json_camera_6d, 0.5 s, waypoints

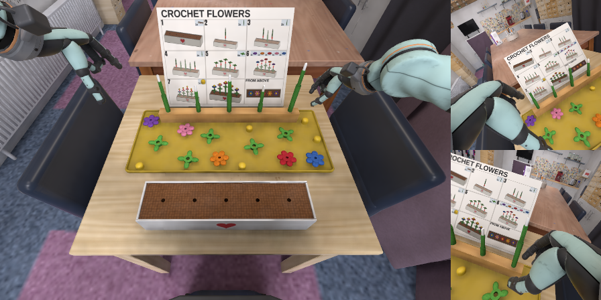R 229 -141 535, -48 45 75, 15 -81 57, 22, tips 13 15 105, 13 63 105, 5 36 62. L -211 -127 374, 34 55 77, 1 81 -58, 61, tips 13 11 103, 13 -89 104, 5 -37 63. Base. Head 0 40. Camera 1252, 0 -58 -81
{"right": {"position": [0.229, -0.141, 0.535], "rotation": [-0.866, -0.385, -0.319, 0.146, -0.805, 0.575], "gripper": 0.022, "thumb": [0.013, 0.015, 0.105], "index": [0.013, 0.063, 0.105], "middle": [0.005, 0.036, 0.062]}, "left": {"position": [-0.211, -0.127, 0.374], "rotation": [0.940, -0.203, -0.274, 0.005, 0.813, -0.583], "gripper": 0.061, "thumb": [0.013, 0.011, 0.103], "index": [0.013, -0.089, 0.104], "middle": [0.005, -0.037, 0.063]}, "base": [0.000, 0.000, 0.000], "head": [-0.001, 0.698]}

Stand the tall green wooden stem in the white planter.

{"right": {"position": [0.242, -0.147, 0.634], "rotation": [-0.801, -0.492, -0.343, 0.244, -0.790, 0.563], "gripper": 0.012, "thumb": [0.013, 0.020, 0.104], "index": [0.013, 0.057, 0.105], "middle": [0.005, 0.036, 0.061]}, "left": {"position": [-0.211, -0.127, 0.374], "rotation": [0.940, -0.203, -0.275, 0.005, 0.812, -0.583], "gripper": 0.061, "thumb": [0.013, 0.010, 0.103], "index": [0.013, -0.089, 0.104], "middle": [0.005, -0.037, 0.063]}, "base": [0.000, 0.000, 0.000], "head": [-0.001, 0.698]}
